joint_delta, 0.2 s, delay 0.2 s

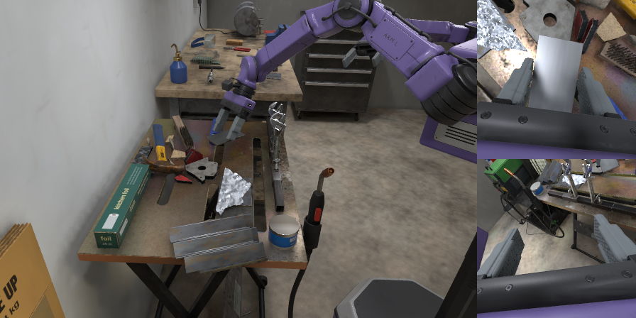R joints 92 60 93 118 131 53 -57, 425 -26 285, -8 92 -39, 97 -2 -25, 94. L joints 123 -4 -12 75 -11 -56 -65, 606 399 98, 4 51 -86, 100 -7 0, 59. Torso joints 758. Camera -112 1037 567, 62 -60 -51, -69 -73 3

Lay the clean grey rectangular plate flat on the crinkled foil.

R500501500501500500500500 L491519455516577434630490
